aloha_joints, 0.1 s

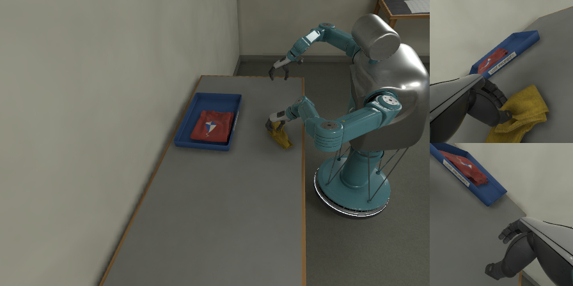R joints 105 59 -82 125 60 -81 67, 540 -224 97, 0 1 -100, 100 1 0, 61, tips 15 9 124, 21 85 125, 4 84 125. L joints 116 47 -110 129 43 -71 99, 534 155 35, 9 -10 -99, -99 -6 -9, 17, tips 15 -31 124, 21 -63 125, 4 -63 125. Torso joints 161. Base. Camera 509 1142 962, 25 -65 -72, -97 -23 -12
[2.028, 0.827, -1.929, 2.251, 0.758, -1.235, 1.733, 0.18, 0.015, -0.031, 0.124, 0.021, -0.063, 0.125, 0.004, -0.063, 0.125, 1.840, 1.023, -1.436, 2.176, 1.055, -1.407, 1.168, 0.63, 0.015, 0.009, 0.124, 0.021, 0.085, 0.125, 0.004, 0.084, 0.125, 0.161, 0.000, 0.000, 0.000]

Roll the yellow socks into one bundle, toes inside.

[2.038, 0.833, -1.922, 2.250, 0.773, -1.235, 1.721, 0.30, 0.015, -0.023, 0.124, 0.021, -0.071, 0.125, 0.004, -0.071, 0.125, 1.841, 1.024, -1.436, 2.177, 1.055, -1.407, 1.169, 0.63, 0.015, 0.009, 0.124, 0.021, 0.085, 0.125, 0.004, 0.084, 0.125, 0.161, 0.000, 0.000, 0.000]
